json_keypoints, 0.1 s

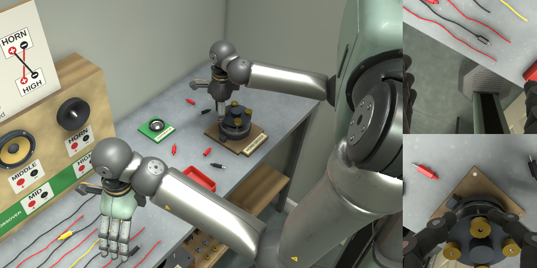R 399 -322 109, 0 0 -100, 32 -95 0, 36, tips 0 -25 145, 23 102 129, 0 29 147, -23 102 129. L 500 192 201, 0 0 -100, 0 -100 0, 126, tips 0 76 145, 23 -74 147, 0 -74 147, -23 -74 147. Base. Camera 226 616 1001, 17 -67 -72, -97 -25 1
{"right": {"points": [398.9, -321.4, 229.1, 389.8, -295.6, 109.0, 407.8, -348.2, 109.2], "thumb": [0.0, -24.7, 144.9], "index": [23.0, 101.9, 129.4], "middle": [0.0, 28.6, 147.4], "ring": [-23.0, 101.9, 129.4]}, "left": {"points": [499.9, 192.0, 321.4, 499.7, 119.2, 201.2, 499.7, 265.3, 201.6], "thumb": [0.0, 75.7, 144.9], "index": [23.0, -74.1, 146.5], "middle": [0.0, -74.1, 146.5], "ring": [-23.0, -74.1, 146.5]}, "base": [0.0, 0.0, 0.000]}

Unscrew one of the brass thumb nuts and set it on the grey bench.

{"right": {"points": [404.8, -353.6, 228.7, 396.6, -330.9, 108.7, 412.4, -376.7, 108.7], "thumb": [0.0, -23.9, 144.5], "index": [23.0, 102.1, 129.2], "middle": [0.0, 21.8, 146.0], "ring": [-23.0, 102.1, 129.2]}, "left": {"points": [502.9, 194.2, 319.9, 502.5, 121.2, 199.8, 502.5, 267.3, 200.0]}, "base": [0.8, 0.3, 0.001]}
